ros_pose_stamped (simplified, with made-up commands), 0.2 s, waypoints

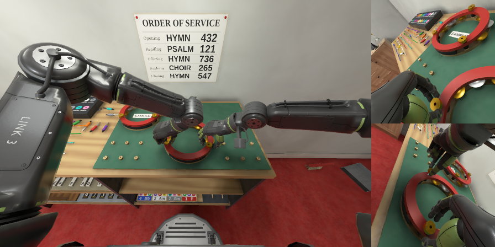R 410 -103 76, 1 1 -100, 42 91 1, 38, tips 15 20 125, 23 73 125, 6 74 125, -10 40 66, -21 39 59. L 422 80 83, 0 1 -100, -25 -97 -1, 19, tips 15 -30 124, 24 -64 125, 6 -64 125, -10 -43 56, -22 -42 51. Base. Head 0 46. Camera 103 -1 517, 70 0 -72, 0 -100 0
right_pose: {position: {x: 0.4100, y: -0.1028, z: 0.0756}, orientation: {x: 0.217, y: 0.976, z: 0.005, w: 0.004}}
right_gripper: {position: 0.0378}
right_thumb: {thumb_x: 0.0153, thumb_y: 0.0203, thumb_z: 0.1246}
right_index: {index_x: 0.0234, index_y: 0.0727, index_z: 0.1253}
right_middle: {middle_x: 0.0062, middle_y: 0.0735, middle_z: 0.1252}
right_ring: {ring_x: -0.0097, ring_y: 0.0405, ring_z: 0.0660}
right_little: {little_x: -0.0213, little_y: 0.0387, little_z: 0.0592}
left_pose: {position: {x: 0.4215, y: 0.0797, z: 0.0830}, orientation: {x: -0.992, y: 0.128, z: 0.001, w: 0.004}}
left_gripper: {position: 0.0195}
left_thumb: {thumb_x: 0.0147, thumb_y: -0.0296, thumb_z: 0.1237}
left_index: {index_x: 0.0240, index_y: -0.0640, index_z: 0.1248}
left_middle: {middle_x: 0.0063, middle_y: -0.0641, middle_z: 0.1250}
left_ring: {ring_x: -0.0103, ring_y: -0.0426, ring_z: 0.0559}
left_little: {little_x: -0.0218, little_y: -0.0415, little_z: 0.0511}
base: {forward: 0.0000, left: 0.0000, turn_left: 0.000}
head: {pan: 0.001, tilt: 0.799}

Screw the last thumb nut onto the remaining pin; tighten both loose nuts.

right_pose: {position: {x: 0.4103, y: -0.1028, z: 0.0743}, orientation: {x: 0.216, y: 0.976, z: 0.005, w: 0.004}}
right_gripper: {position: 0.0381}
right_thumb: {thumb_x: 0.0154, thumb_y: 0.0204, thumb_z: 0.1246}
right_index: {index_x: 0.0234, index_y: 0.0728, index_z: 0.1253}
right_middle: {middle_x: 0.0061, middle_y: 0.0739, middle_z: 0.1252}
right_ring: {ring_x: -0.0097, ring_y: 0.0405, ring_z: 0.0661}
right_little: {little_x: -0.0204, little_y: 0.0388, little_z: 0.0586}
left_pose: {position: {x: 0.4215, y: 0.0797, z: 0.0791}, orientation: {x: -0.992, y: 0.128, z: 0.002, w: 0.004}}
left_gripper: {position: 0.0050}
left_thumb: {thumb_x: 0.0154, thumb_y: -0.0394, thumb_z: 0.1209}
left_index: {index_x: 0.0235, index_y: -0.0600, index_z: 0.1238}
left_middle: {middle_x: 0.0061, middle_y: -0.0591, middle_z: 0.1229}
left_ring: {ring_x: -0.0106, ring_y: -0.0424, ring_z: 0.0558}
left_little: {little_x: -0.0211, little_y: -0.0406, little_z: 0.0520}
base: {forward: 0.0000, left: -0.0001, turn_left: 0.000}
